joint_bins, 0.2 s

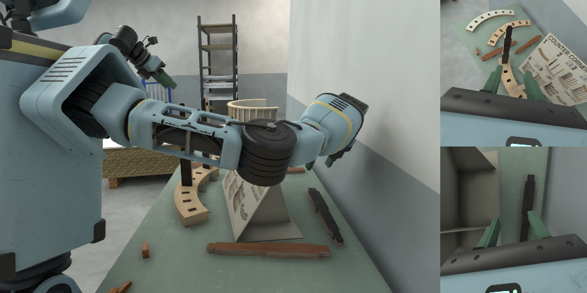R joints 48 71 -23 68 -83 79 -58, 485 -590 183, 41 35 -84, 69 -73 4, 56. L joints 107 9 -68 107 -123 97 70, 461 -60 410, 68 -25 -69, -34 -94 0, 44. Torso joints 505. Base. Camera -351 -741 471, 83 49 -27, 50 -87 -2

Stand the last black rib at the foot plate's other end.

105 127 130 120 133 99 134 129 128 128 128 128 128 128 128 101 128 128 128 128
